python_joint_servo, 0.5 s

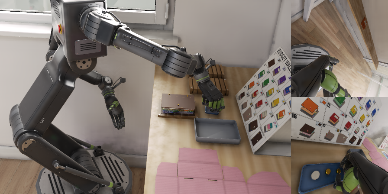R joints 71 52 -97 95 -137 87 -57, 489 -368 788, 0 1 -100, 34 -94 -1, 12, tips 17 28 106, 17 67 108, 6 44 74, -10 40 66, -21 39 59. L joints -19 8 -19 81 67 -59 33, 175 -24 607, -40 -91 -8, -52 16 84, 96, tips 15 12 123, 21 -106 124, 4 -106 125, -13 -107 122, -28 -104 102. Torso joints 410. Base. Camera -338 -1427 1616, 37 78 -51, 91 -41 3
right.servo_j([1.234, 0.909, -1.700, 1.651, -2.388, 1.525, -0.993])
right.gripper.move(0.012)
right.move_thumb(0.017, 0.028, 0.106)
right.move_index(0.017, 0.067, 0.108)
right.move_middle(0.006, 0.044, 0.074)
right.move_ring(-0.010, 0.040, 0.066)
right.move_little(-0.021, 0.039, 0.059)
left.servo_j([-0.330, 0.147, -0.330, 1.415, 1.170, -1.026, 0.571])
left.gripper.move(0.096)
left.move_thumb(0.015, 0.012, 0.123)
left.move_index(0.021, -0.106, 0.124)
left.move_middle(0.004, -0.106, 0.125)
left.move_ring(-0.013, -0.107, 0.122)
left.move_little(-0.028, -0.104, 0.102)
torso.move(0.410)
base.move(0.000, 0.000, 0.000)

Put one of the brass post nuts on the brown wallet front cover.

right.servo_j([1.217, 0.901, -1.705, 1.633, -2.399, 1.506, -0.986])
right.gripper.move(0.013)
right.move_little(-0.021, 0.039, 0.060)
